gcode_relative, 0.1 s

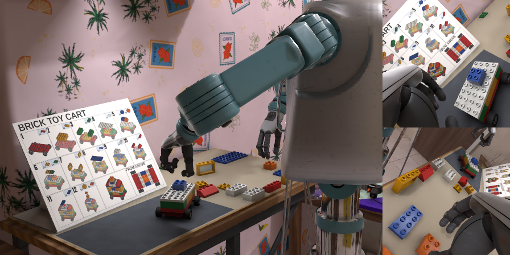R 275 -316 66, 0 0 -100, 32 95 0, 42, tips 15 18 124, 24 75 125, 6 75 125. L 379 200 135, 0 0 -100, -94 34 0, 17, tips 17 -24 106, 17 -69 108, 6 -44 74. Base. Camera -195 1429 585, 39 -89 -23, -92 -39 -2

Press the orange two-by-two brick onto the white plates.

T1 G91 G1 X0.0 Y0.0 Z0.0 A0.0 B0.0 C0.0 S41.5
T2 G91 G1 X0.0 Y0.0 Z0.0 A0.0 B0.0 C0.0 S17.5
